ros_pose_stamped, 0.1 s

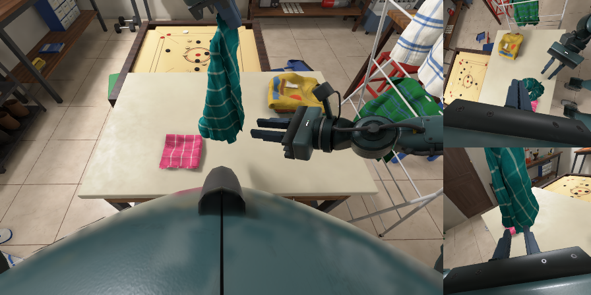R 404 -87 996, 44 80 -40, 88 -48 0, 26. L 455 -18 1207, 40 -42 -81, -91 -4 -42, 2. Base. Head 0 55. Camera 101 0 1353, 57 0 -82, 0 -100 0
right_pose: {position: {x: 0.4040, y: -0.0868, z: 0.9961}, orientation: {x: -0.720, y: -0.428, z: -0.471, w: 0.276}}
right_gripper: {position: 0.0259}
left_pose: {position: {x: 0.4552, y: -0.0180, z: 1.2066}, orientation: {x: -0.655, y: 0.692, z: -0.304, w: 0.000}}
left_gripper: {position: 0.0016}
base: {forward: 0.0000, left: 0.0000, turn_left: 0.000}
head: {pan: 0.001, tilt: 0.961}

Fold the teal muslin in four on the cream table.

right_pose: {position: {x: 0.4094, y: -0.0717, z: 0.9907}, orientation: {x: -0.721, y: -0.428, z: -0.470, w: 0.276}}
left_pose: {position: {x: 0.4550, y: -0.0180, z: 1.2066}, orientation: {x: -0.655, y: 0.692, z: -0.305, w: 0.000}}
left_gripper: {position: 0.0001}
base: {forward: 0.0000, left: 0.0001, turn_left: 0.000}
